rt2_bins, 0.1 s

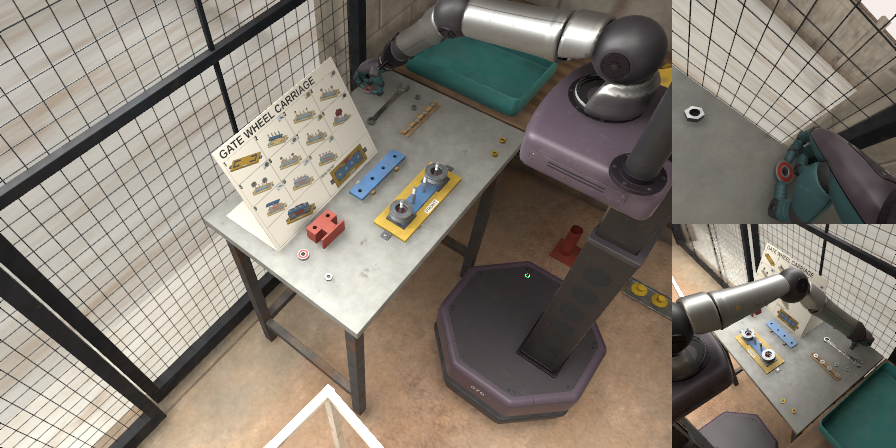R 738 -120 795, 0 1 -100, 100 0 0, 14, tips 17 25 106, 18 65 107, 6 43 73, -10 40 65, -21 39 59. Base. Camera -75 898 1883, 42 -42 -81, -76 -65 -6

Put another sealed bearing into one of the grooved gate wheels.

0 128 128 130 128 128 128 255 128 130 127 128 126 127 128 128 127 128 128 128 128 128 128 128 128 128
